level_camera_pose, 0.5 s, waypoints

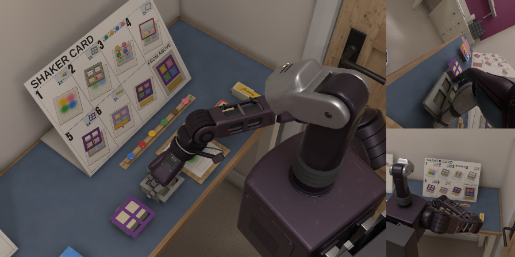R -77 1113 607, -26 95 19, -62 -2 -79, 60, tips 12 -10 103, 13 88 104, 6 37 63, -8 34 55, -18 33 50. Base. Camera 1150, 0 82 57, 100 0 0
R481778402474595519438498421060t500500500i500500500m500500500r500500500l500500500 B500500500

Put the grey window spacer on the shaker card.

R481778402474595519438498421049t500509501i500495501
